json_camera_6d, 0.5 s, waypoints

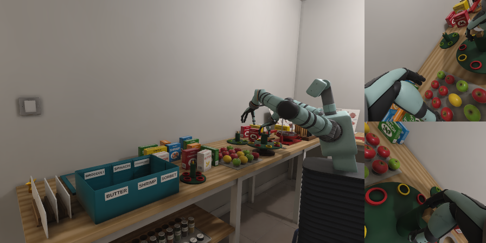R 623 105 1631, 1 99 16, -66 -12 74, 55, tips 13 5 104, 18 73 105, 3 73 105. L 434 5 1404, -1 99 15, 43 14 -89, 81, tips 13 10 104, 18 -88 105, 3 -89 105. Base. Camera 479, 1 -99 -15
{"right": {"position": [0.623, 0.105, 1.631], "rotation": [-0.750, 0.113, -0.652, -0.662, -0.119, 0.740], "gripper": 0.055, "thumb": [0.013, 0.005, 0.104], "index": [0.018, 0.073, 0.105], "middle": [0.003, 0.073, 0.105]}, "left": {"position": [0.434, 0.005, 1.404], "rotation": [0.904, -0.059, 0.424, 0.428, 0.137, -0.893], "gripper": 0.081, "thumb": [0.013, 0.010, 0.104], "index": [0.018, -0.088, 0.105], "middle": [0.003, -0.089, 0.105]}, "base": [0.000, 0.000, 0.000]}

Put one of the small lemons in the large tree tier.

{"right": {"position": [0.637, 0.007, 1.629], "rotation": [-0.704, 0.112, -0.702, -0.710, -0.111, 0.695], "gripper": 0.056, "thumb": [0.013, 0.005, 0.104], "index": [0.018, 0.073, 0.105], "middle": [0.003, 0.073, 0.105]}, "left": {"position": [0.415, 0.087, 1.452], "rotation": [0.984, -0.020, 0.176, 0.177, 0.150, -0.973], "gripper": 0.061, "thumb": [0.013, -0.007, 0.105], "index": [0.018, -0.074, 0.106], "middle": [0.003, -0.077, 0.105]}, "base": [0.000, 0.000, 0.000]}
